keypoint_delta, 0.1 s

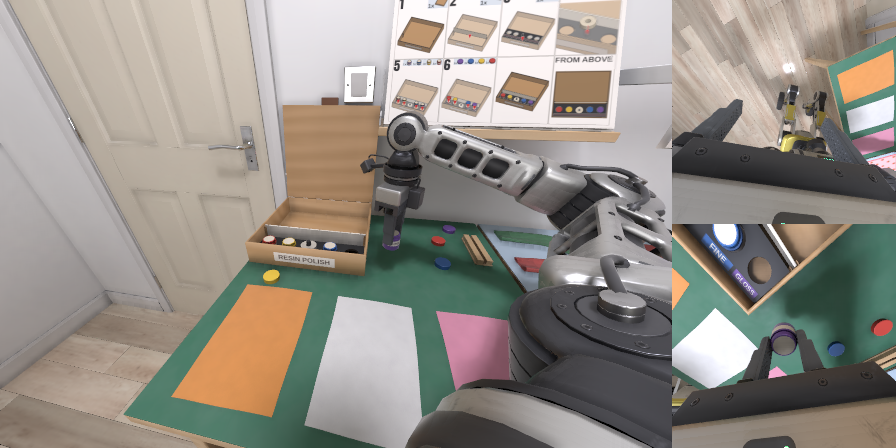R 123 263 411, 0 100 0, 59 0 81, 35. L -367 -9 -32, 0 100 0, 74 0 67, 110. Base. Head -42 30. Camera 370, 0 50 87, 100 0 0

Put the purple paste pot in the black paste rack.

R456500519504500506497500497 L500500500 B500500500
